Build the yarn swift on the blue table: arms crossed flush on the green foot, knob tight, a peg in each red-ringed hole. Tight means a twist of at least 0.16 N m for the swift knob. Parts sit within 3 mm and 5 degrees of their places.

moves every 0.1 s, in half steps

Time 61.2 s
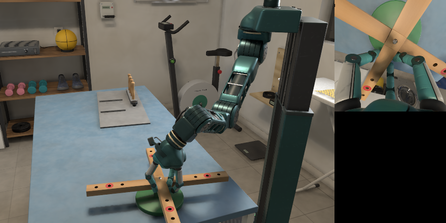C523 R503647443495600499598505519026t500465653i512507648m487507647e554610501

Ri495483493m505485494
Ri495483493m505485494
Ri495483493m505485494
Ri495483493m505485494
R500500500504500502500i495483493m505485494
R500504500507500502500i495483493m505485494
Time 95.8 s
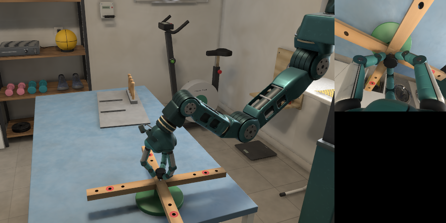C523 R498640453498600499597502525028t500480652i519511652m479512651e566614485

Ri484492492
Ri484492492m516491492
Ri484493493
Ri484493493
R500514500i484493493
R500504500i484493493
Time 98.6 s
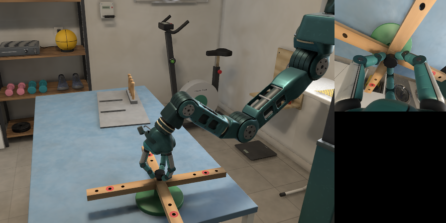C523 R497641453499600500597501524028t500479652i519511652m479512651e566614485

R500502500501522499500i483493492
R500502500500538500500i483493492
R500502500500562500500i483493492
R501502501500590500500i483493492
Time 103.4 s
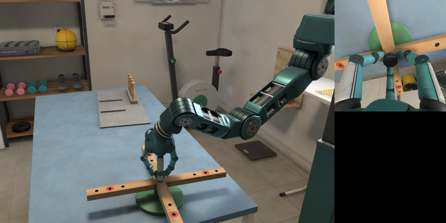C523 R497642453500600500593500464035t500474652i522513652m478512652e565609479

R500500503500400500500t500504500i497498500m504498500
R499500501500420500500
R500500500500464500500
R500500500499520501500t500501500i499499499m501499499
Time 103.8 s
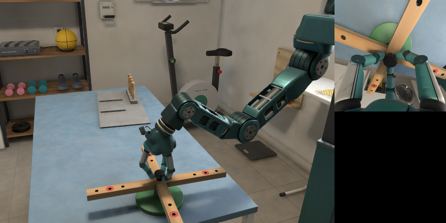C523 R497642453500600501598500518031t500476652i521512653m480512653e566614484

R500502500500566500500t500505498i492496496m508496496
R500502500500596500500t500509496i488493494m512493494
R500500500500610500500m512493494
R500500500500612500500t500510496i487493494m513492494
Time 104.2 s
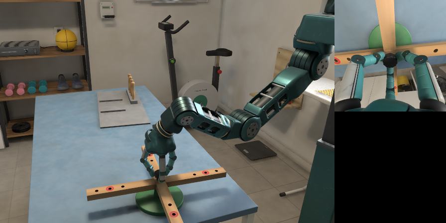C523 R497642453500600500590499457029t500477652i520511651m481511652e565608478

R500500500501600501500t500511496i486492494m515492493
R500498500503580500500t500511495i485491493m515491492
R501498501501552499500
R501498501500522500500t500509496i488493494m513493494
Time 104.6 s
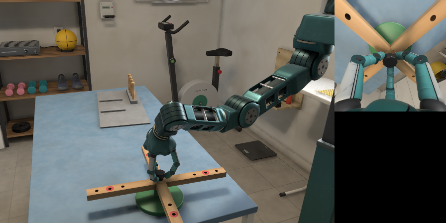C523 R497642453500600500551500414028t500477652i519511651m481511652e561594473

Rt500507497i490494496m510494496
hold
Ri491495496
Rt500504499i495497498m505497498
Rt500500499i500500499m501500500
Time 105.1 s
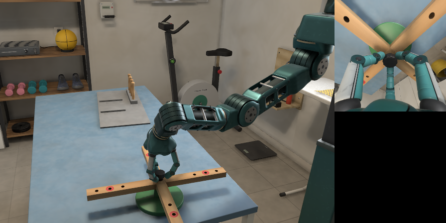C523 R497642453500600500549500413029t500477652i520511652m481511652e561594473

R500500500500484500500t500499500i501500500m499500500
R500500500500458500500t500498500i501501500m499501500
R501500501500428500500i501501500m499501499
R501500501500404500500
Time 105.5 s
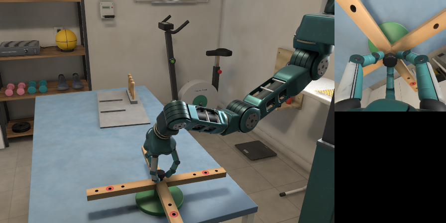C523 R497642453500600500572500431033t500474652i521512652m479512652e563602475

R501500501500392500500
R499500501500390500500t500499501i501500501m499501501
R499500501500400500500t500504501i497498501m503499501
R499500501499420501500
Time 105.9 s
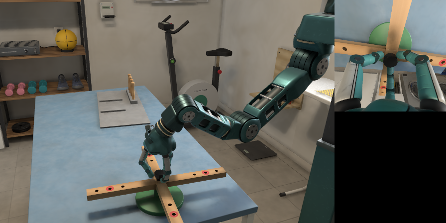C523 R497642453500600501600500502034t500474653i522513653m478512652e566613482

R500500500499466501500t500506500i495497500m504498500
R501500501500520500500t500502499i497498499m502499499
R501502501500566497500t500507497i491495496m509495496
R500502500499594499500t500512494i485491492m515491492
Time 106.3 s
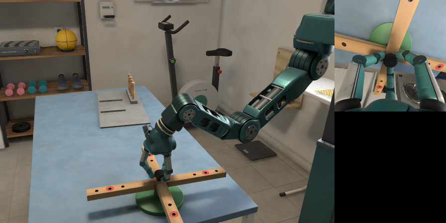C523 R497642453500600500600500496030t500477653i520512653m480512653e566613482

R501500499500608500500t500514494i483490491m517490491
R501500499501612501500m516491492
R501500499503600500500t500506498i492496497m508496497
R501498499503582500500t500499500i500500501m499500500
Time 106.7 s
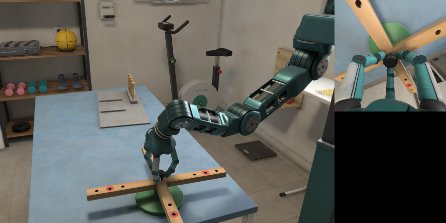C523 R497642453500600500568500427029t500478652i520511653m481511652e563601475

R503498500500536500500i501501500m499501500
R500500500500480500500t500498500i502501500m498501500
R500500500500434500500t500498500m498501500
R503500500500404500500t500497500i503502500m497502500
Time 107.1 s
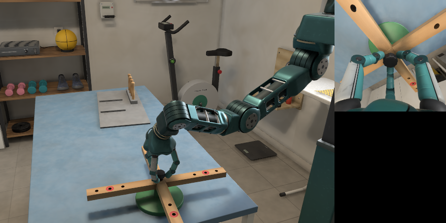C523 R497642453500600500572500431034t500475653i522513653m479512652e563602475

R501500501500392500500t500497500
R499500501500390500500t500501499i499499499m501500500
R499500501500400500500t500506499i494497499m504498500
R500500503500420500500t500506500
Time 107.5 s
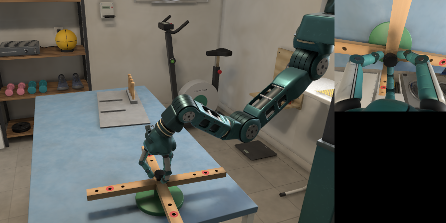C523 R497642453500600501600500502035t500475652i522513653m478513652e566613482

R500500503499466501500m504497500
R500500500499520501500t500499500i501500500m502499500
R501500499500566500500t500505498i493496497m507496497
R501502499499594499500t500510495i488493494m512493494
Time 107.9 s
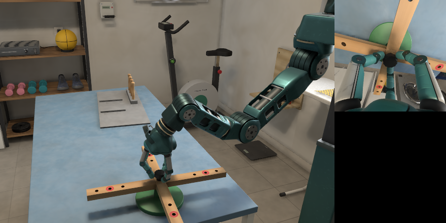C523 R498642453500600500600500496031t500476653i521512653m480512653e566613482

R500502500500608500500t500512495i486492494m512493494
R500500500501612499500t500512495i487492494m512493494
R500498500503600500500t500505498i494496497m506497497
R500498500501580501500t500499500i501500500m500500501
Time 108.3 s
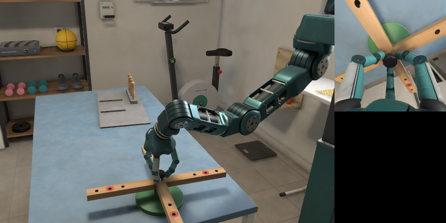C523 R497642453500600500568500427029t500477652i519511652m481511652e563600475

R500498500500536500500t500498500i501501500m499501500
R500498500500482500500t500498500i502501500m498501500
R501500501500434500500t500498500i502501500m498501500
R501502501500404500500t500497500i502501500m498501500
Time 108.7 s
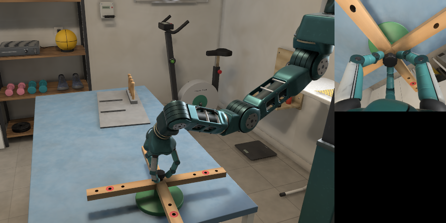C523 R497642453500600500572500430034t500474652i522513652m479512652e563602475

R501500501500390500500t500498500m498501500
R499500501500388500500t500501500i499500500m501500500
R499500501500400500500t500505500i496497500m504497500
R499500501499420501500
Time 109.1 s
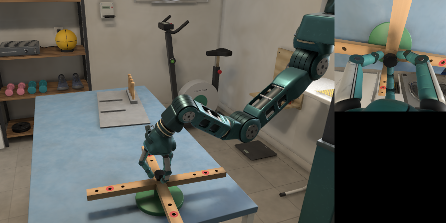C523 R497642453501600501600499502034t500474653i522513652m479512653e566613482

R500498500499466501500t500505500i496497500m504497500
R500500500500520500500t500501499i497498499m502499499
R500500500500566500500t500506497i492495496m508495496
R500502500500596500500t500509496i487493494m513493494
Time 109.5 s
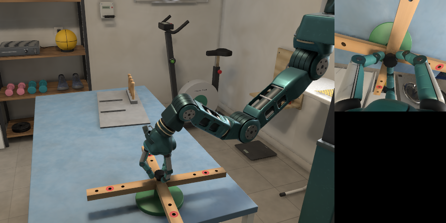C523 R497642453500600500600500496030t500476652i520512653m480511653e566613482

R500500500500608500500t500511496i486492493m514492493
R500500500500612500500i486492493m515492493
R500500500500600500500t500505498i493496497m507496497
R500498500503580500500t500499500i501500500m499500500
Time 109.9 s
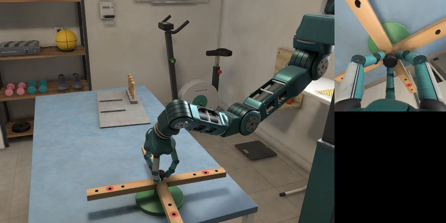C523 R497642453500600499568499427029t500477652i520511652m481511652e563601475

R500498500503536500500t500498500m499501500
R500500500500480500500t500498500i502501500m498501500
R501500499499434499500t500498500i502501500m498501500
R501500501500404500500t500498500i502501500
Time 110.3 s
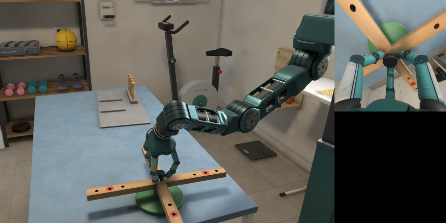C523 R497642453501600500572500431034t500474652i522513653m479512653e563601475

R501500501500392500500t500498500
R500500503500388500500t500500501i499499500m501499500
R499500501499400501500t500504500i495497500m505497500
R499500501499420501500t500505500
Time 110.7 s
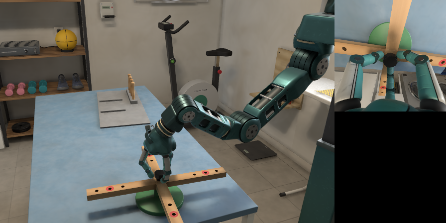C523 R497642453500600501600500502034t500474653i522513653m479512653e566613482

R500500500499466501500t500506500i495497500m505497500
R499500501500522500500t500501500i497498499m503498499
R500500500500566500500t500506497i491495495m509495495
R500502500500594500500t500511495i485491492m516491492
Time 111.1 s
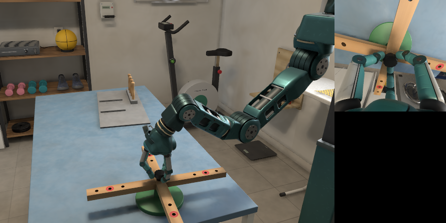C523 R497642453500600500600500496030t500476653i520512653m480511653e566613482

R500500500500608500500t500514494i482490490m518490490
R500500500500612500500t500513494
R500500500500600500500
R501498501501582501500
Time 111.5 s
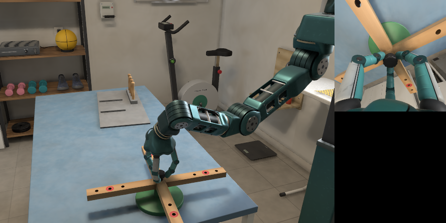C523 R497642453500600500568500427028t500477652i520511652m481511652e563601475

R501498501503552500500t500512495
R501498501501522499500t500508497i488493495m512493494
hold
Rt500509496i487493494m513492493
